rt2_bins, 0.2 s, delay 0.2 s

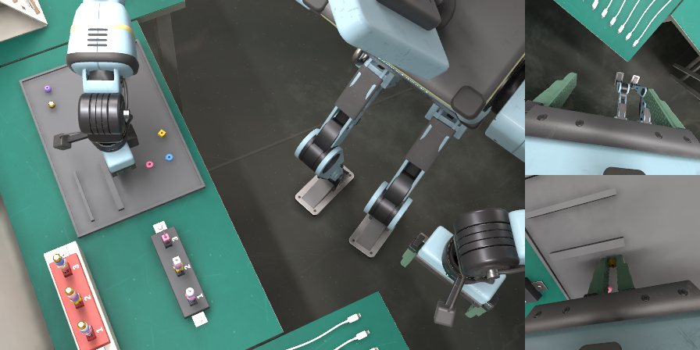R 549 -318 819, 0 0 -100, -42 -91 0, 14. L 426 284 1056, 0 0 -100, 0 -100 0, 110. Base. Camera 833 216 2099, -32 -22 -92, -64 76 4

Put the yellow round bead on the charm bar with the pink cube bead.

0 128 128 137 128 128 128 230 128 128 128 128 128 128 0 128 128 128
